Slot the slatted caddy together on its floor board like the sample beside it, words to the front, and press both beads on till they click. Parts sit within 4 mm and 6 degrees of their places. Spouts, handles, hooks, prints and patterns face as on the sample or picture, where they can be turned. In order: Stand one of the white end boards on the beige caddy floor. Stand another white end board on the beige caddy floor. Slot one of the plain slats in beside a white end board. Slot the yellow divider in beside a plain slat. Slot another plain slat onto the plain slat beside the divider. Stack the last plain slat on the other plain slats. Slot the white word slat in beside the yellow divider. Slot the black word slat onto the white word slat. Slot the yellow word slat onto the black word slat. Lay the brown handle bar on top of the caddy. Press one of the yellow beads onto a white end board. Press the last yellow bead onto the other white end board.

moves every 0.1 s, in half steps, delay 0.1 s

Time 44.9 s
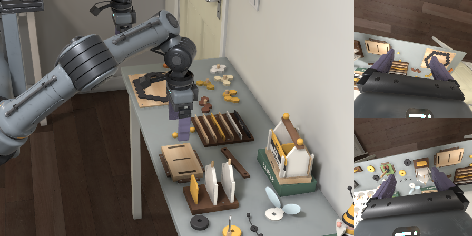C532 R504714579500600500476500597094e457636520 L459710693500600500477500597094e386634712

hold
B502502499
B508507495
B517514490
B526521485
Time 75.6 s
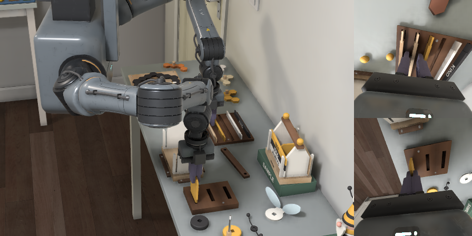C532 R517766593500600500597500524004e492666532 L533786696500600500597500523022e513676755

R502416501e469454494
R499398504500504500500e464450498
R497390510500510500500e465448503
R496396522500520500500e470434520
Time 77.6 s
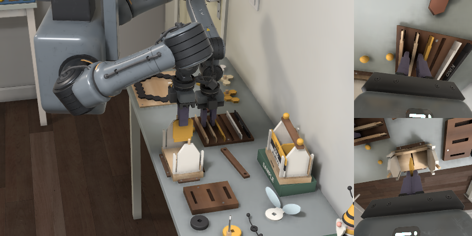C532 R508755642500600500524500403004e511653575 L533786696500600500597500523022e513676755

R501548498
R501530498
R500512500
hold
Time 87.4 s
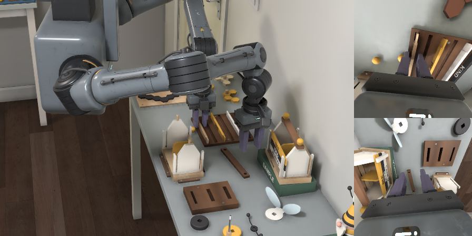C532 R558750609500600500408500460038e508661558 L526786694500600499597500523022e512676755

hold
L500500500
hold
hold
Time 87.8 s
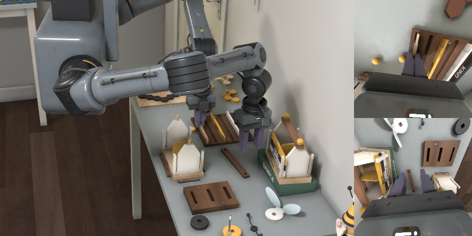C532 R558750609500600500408500460038e508661558 L525786694500600500597500523006e512677755

L500494500
L500480500
L500462500
L500440497e485462506
L496424485e486450495
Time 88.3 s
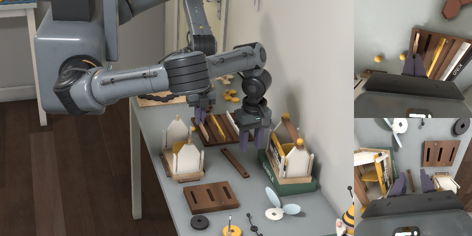C532 R558750609500600500408500460038e508661558 L525780694500600500597500523006e510672757

L494420465e494448478
L489430439
L484454412500498500500
L480472394
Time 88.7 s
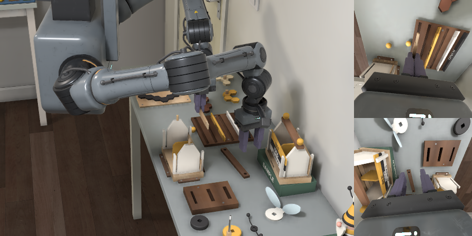C532 R558750609500600500408500460038e509661558 L523764685500600500597500524006e512662748

L478478383e531484393
L479480386500500500500e523484394
L481484400e514490405
L485492421
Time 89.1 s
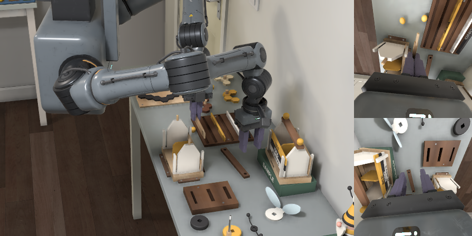C532 R558750609500600500408500460038e508661558 L519760660500600501597499524006e517659725

L490502447
L495510471
hold
hold
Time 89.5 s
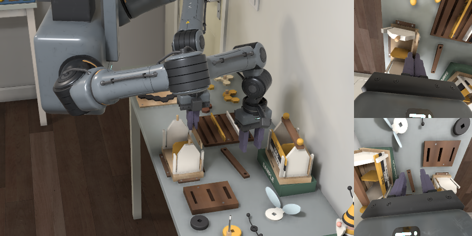C532 R558750609500600500408500460038e508661558 L517760650500600500597500524006e518661717

hold
hold
L500510500
L501522498
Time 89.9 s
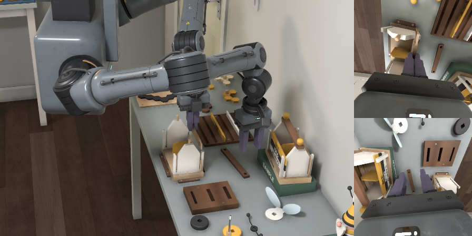C532 R558750609500600500408500460038e508661558 L517760650500600500597500524006e519661718

L501526498
L500526500
L499526502
L499526502
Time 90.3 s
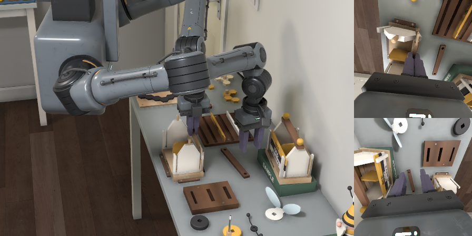C532 R558750609500600500408500460038e508661558 L517766650500600500597500524006e520665716

L500522500
L500518500
L500510500
hold
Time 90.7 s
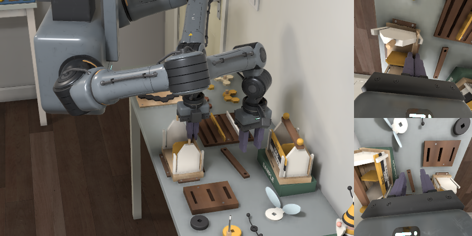C532 R558750609500600500408500460038e508661558 L517770650500600500597500524006e521667716

L500504500
hold
L500500500500500500500
hold
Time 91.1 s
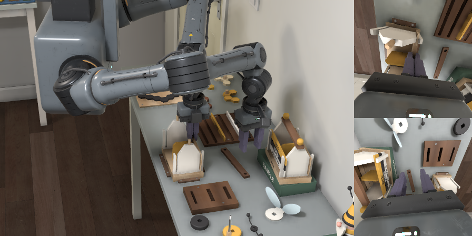C532 R558750609500600500408500460038e508661558 L517770650500600500597500524006e521667716

hold
hold
L500500500500500500516
hold
hold
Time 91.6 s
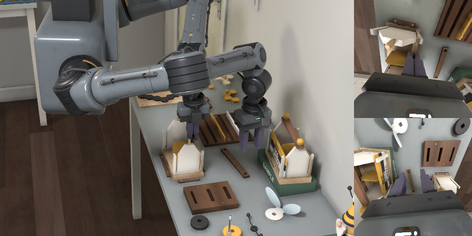C532 R558750609500600500408500460038e508661558 L517770650500600500597500524006e521667716

hold
hold
hold
hold
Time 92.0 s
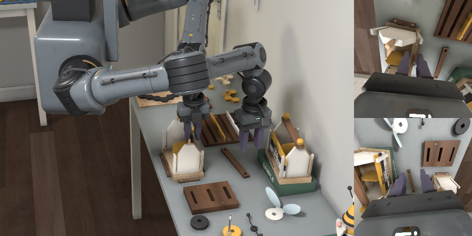C532 R558750609500600500408500460038e508661558 L517770650500600500597500524022e521667716

L502486501
L504468505
L517456523
L532454547
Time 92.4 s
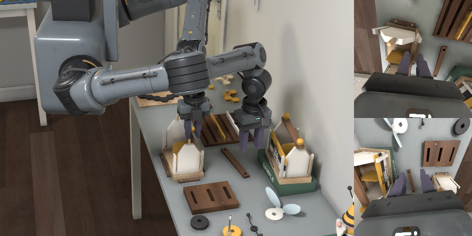C532 R558750609500600500408500460038e508661558 L518766651500600499597500524022e519664720

L551474572
L567502591e484496578
L574518601e484504578
L574522601
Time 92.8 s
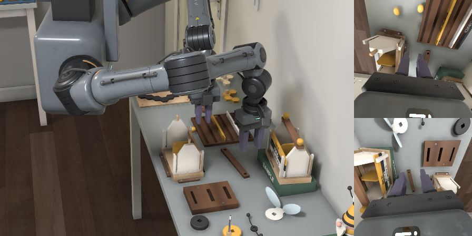C532 R558750609500600500408500460038e508661558 L530762668500600500597500524022e516662736

L575522602
L574524601
L569534595e487518543
L561548584e494522528
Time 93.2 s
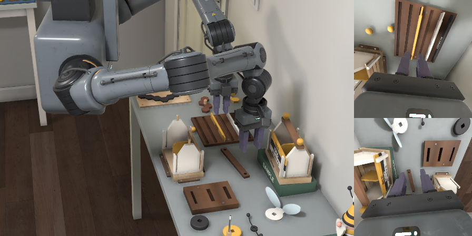C532 R558750609500600500408500460038e508661558 L546767690500600499597500524022e513667749

L544562561
L526574535
L512566514
L502548504e510544500
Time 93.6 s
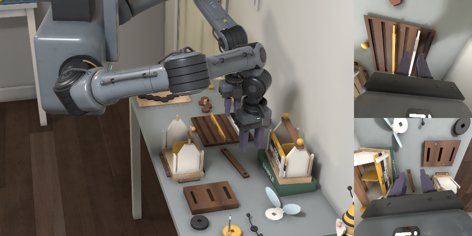C532 R558750609500600500408500460038e508661558 L555782702500600500597500524022e514675751

L500524500e505530504
L500508500e502512501
Le500502500
hold
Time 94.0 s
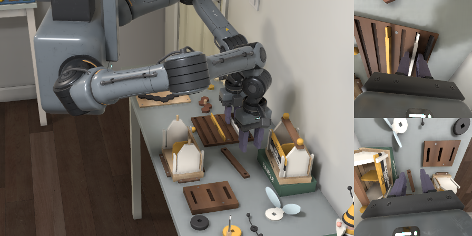C532 R558750609500600500408500460038e508661558 L555786702500600500597500524022e515679752

L500500500500500500478
L500500500
hold
hold
hold
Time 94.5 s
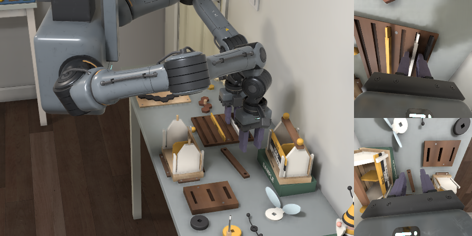C532 R558750609500600500408500460038e508661558 L555786702500600500597500524009e515679752

hold
L500498500
L500486500
L500470500
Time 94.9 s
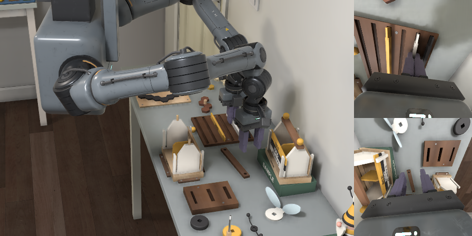C532 R558750609500600500408500460038e508661558 L555785702500600500597500524006e514678752

L500448500
L500424500500502500500
L496404495502508501500
L491392486502516501500e480438500
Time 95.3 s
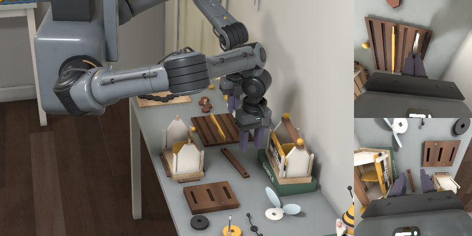C532 R558750609500600500408500460038e508661558 L554769701501600500598500522006e511670754

L479400471500534500500e480436493
L469418459500554500500
L459446449502568501500
L455468441502576501500
